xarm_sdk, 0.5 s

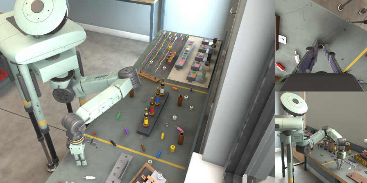R 556 -129 871, 0 0 -100, -76 65 0, 20. Base. Camera 1235 -385 1854, -57 51 -64, 66 75 0
arm.set_servo_cartesian([555.7, -128.6, 871.2, -180.0, 0.0, -130.7])
arm.set_gripper_position(140)
base.move(0.0, 0.0, 0.0)

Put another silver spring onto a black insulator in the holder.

arm.set_servo_cartesian([555.7, -128.5, 871.6, -179.9, 0.0, -130.8])
arm.set_gripper_position(81)
base.move(-0.1, 0.1, 0.0)
